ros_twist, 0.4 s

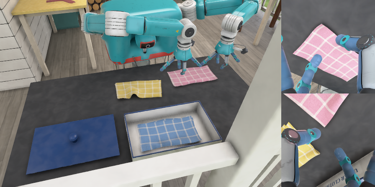R 374 101 112, 0 0 -100, 99 -15 0, 34, tips 0 -24 123, 96 0 108, 0 24 123, -96 0 109. L 395 305 114, 0 -1 -100, 99 -15 0, 34, tips 0 24 123, 94 0 111, 0 -23 123, -96 0 109. Base. Camera 1101 -300 719, -70 19 -69, 28 96 -3

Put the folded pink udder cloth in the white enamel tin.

right_twist: {linear: {x: 0.001, y: -0.007, z: -0.064}, angular: {x: 0.02, y: -0.01, z: 0.07}}
right_gripper: {position: 0.034}
right_thumb: {thumb_x: 0.000, thumb_y: 0.000, thumb_z: 0.000}
right_index: {index_x: 0.000, index_y: 0.000, index_z: 0.000}
right_middle: {middle_x: 0.000, middle_y: 0.000, middle_z: 0.000}
right_ring: {ring_x: 0.000, ring_y: 0.000, ring_z: 0.000}
left_twist: {linear: {x: -0.015, y: 0.010, z: -0.063}, angular: {x: 0.02, y: -0.01, z: 0.07}}
left_gripper: {position: 0.034}
left_thumb: {thumb_x: 0.000, thumb_y: 0.000, thumb_z: 0.000}
left_index: {index_x: 0.000, index_y: 0.000, index_z: 0.000}
left_middle: {middle_x: 0.000, middle_y: 0.000, middle_z: 0.000}
left_ring: {ring_x: 0.000, ring_y: 0.000, ring_z: 0.000}
cmd_vel: {linear: {x: 0.000, y: 0.000}, angular: {z: 0.000}}
